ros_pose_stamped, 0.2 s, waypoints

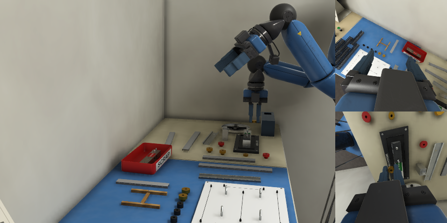R 438 -63 118, -1 0 -100, 99 10 -1, 18. L 480 409 371, 68 33 -66, 44 -90 0, 94. Base. Camera 266 1574 497, 31 -93 -21, -95 -32 0
right_pose: {position: {x: 0.4377, y: -0.0630, z: 0.1178}, orientation: {x: -0.669, y: -0.743, z: 0.002, w: 0.003}}
right_gripper: {position: 0.0176}
left_pose: {position: {x: 0.4804, y: 0.4089, z: 0.3710}, orientation: {x: -0.888, y: -0.204, z: -0.401, w: 0.093}}
left_gripper: {position: 0.0936}
base: {forward: 0.0000, left: 0.0000, turn_left: 0.000}

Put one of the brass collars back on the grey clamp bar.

right_pose: {position: {x: 0.4602, y: -0.0607, z: 0.1024}, orientation: {x: -0.669, y: -0.743, z: -0.001, w: 0.000}}
right_gripper: {position: 0.0001}
left_pose: {position: {x: 0.4801, y: 0.4088, z: 0.3715}, orientation: {x: -0.888, y: -0.204, z: -0.402, w: 0.093}}
base: {forward: 0.0001, left: 0.0001, turn_left: 0.000}
